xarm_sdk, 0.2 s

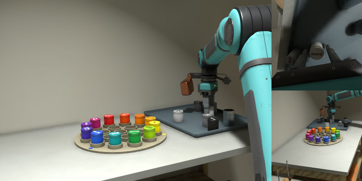R 803 -349 37, 0 0 -100, -59 81 0, 59. Camera -281 459 362, 91 -39 -17, -40 -92 -5
arm.set_servo_cartesian([802.8, -348.9, 36.7, 179.9, -0.1, -144.0])
arm.set_gripper_position(455)

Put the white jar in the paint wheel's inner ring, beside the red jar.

arm.set_servo_cartesian([803.0, -348.5, 35.1, 179.8, -0.2, -144.0])
arm.set_gripper_position(277)
